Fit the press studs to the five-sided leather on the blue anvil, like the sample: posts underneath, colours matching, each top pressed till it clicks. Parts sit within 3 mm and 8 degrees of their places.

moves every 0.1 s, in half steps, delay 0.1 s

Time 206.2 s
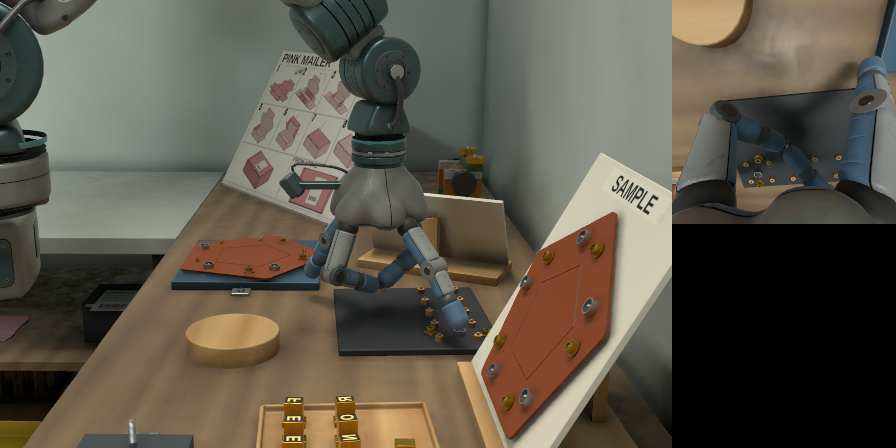C516 R508581477500600500573499569006t500488628i616500645m500512627r382500643e459465457

R424486577500476500500r501500500
R422494578500474500500r498500498e461486533
R422496578501476502500e466492533
R423498580501476502500
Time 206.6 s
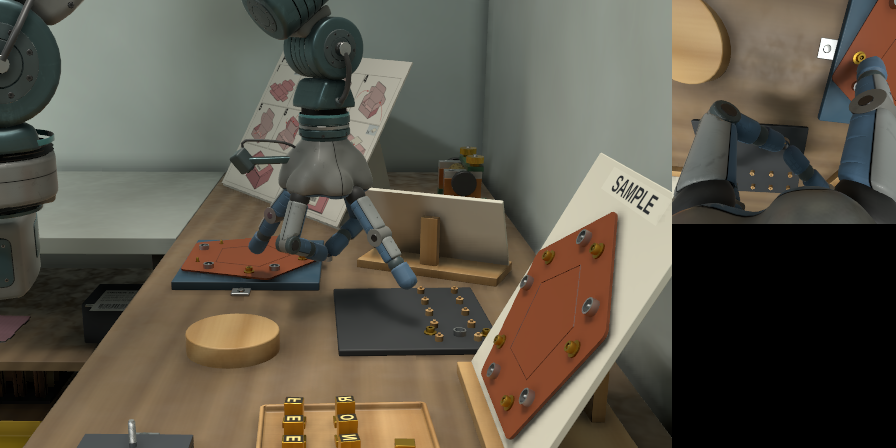C516 R492579493501600500559500581006t500488628i616500645m500512627r382500644e451461464

R427500582501476502500
R431500585500476500500
R435500587500476500500
R445500593501474502500
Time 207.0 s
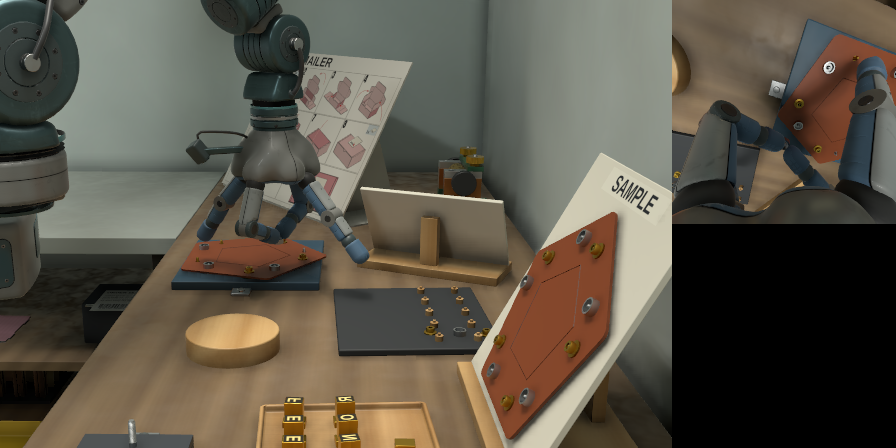C516 R477578511501600500544500590006t500488628i616500645m500512627r381500643e445459475

R458500600501474502500
R476502603501476502500
R495504606500476500500e509530569
R508512596500476500500
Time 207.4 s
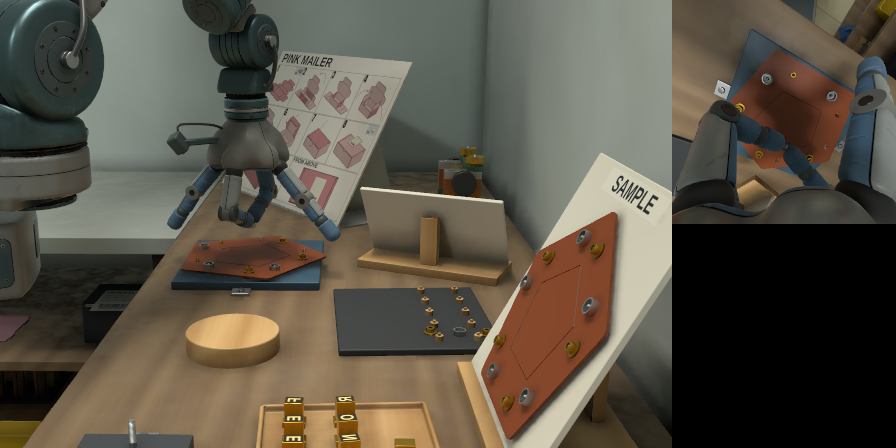C516 R469579532500600500527500596006t500488628i616500645m500512627r381500643e446463489

R511524576500476500500
R510530550500478500500
R506528522502482499500
R501518506502490499500
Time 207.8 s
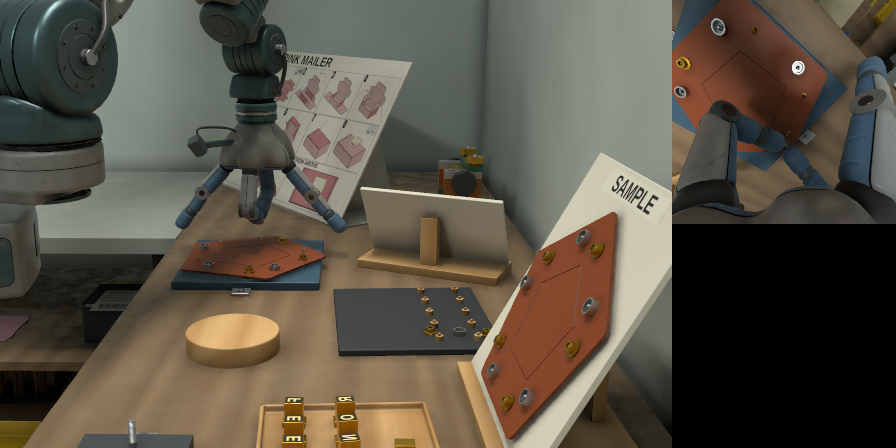C516 R471583546500600499512501599006t500488628i616500645m500512627r381500643e448469498

R499508498502496499500
R500502500
hold
hold
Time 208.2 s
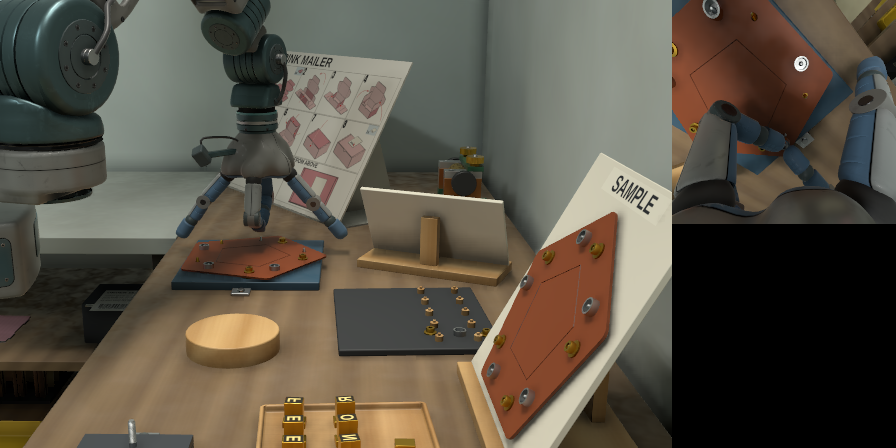C516 R471585547500600500507500600006t500488628i616500645m500512627r381500643e449470500

R500508500
R500514500
R500516500
R500516500
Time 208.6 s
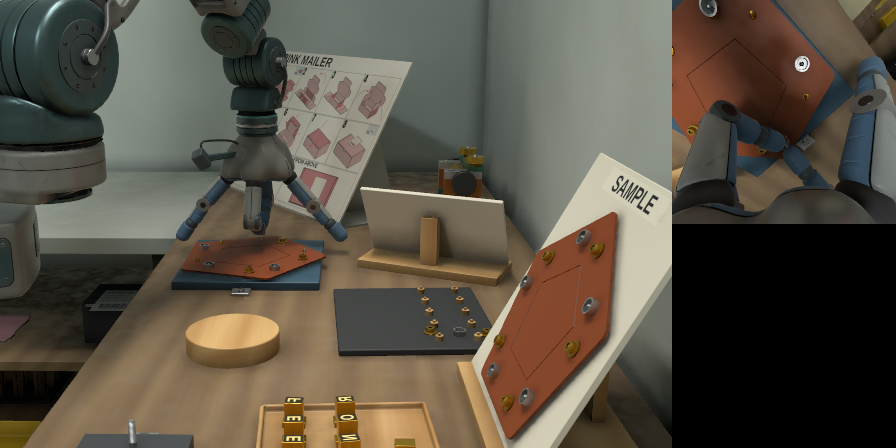C516 R471587547500600500507500600006t500488628i616500645m500512627r381500643e449471501

R500518500
R500520500
R500526500
R499530498
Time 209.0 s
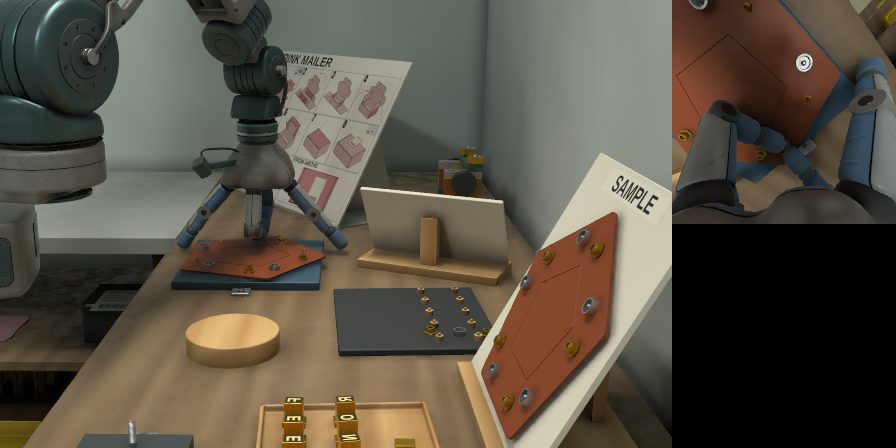C516 R471590547500600501507499600006t500488626i616500645m500513626r381500643e450473502

R499530498
hold
hold
hold
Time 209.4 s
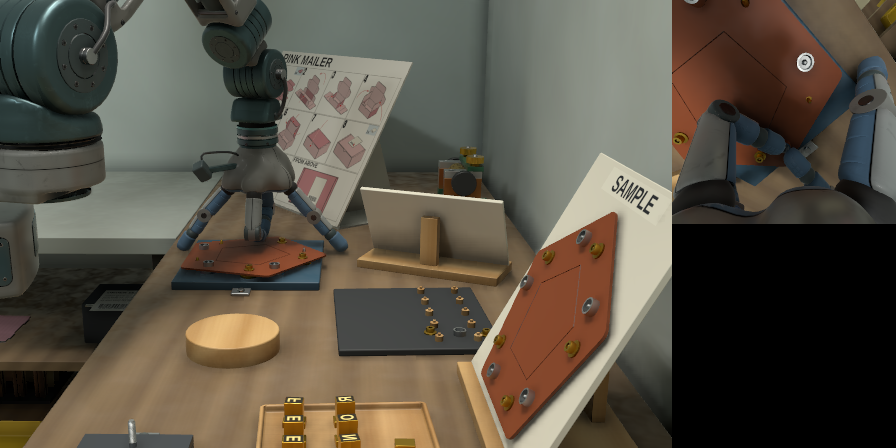C516 R471590547500600501507499600006t500488624i616500645m500513624r381500643e450473502

R499508498t500501502m500499502
R499490498t500500501m500499501
R499480498t500499499m500500499
R499470498
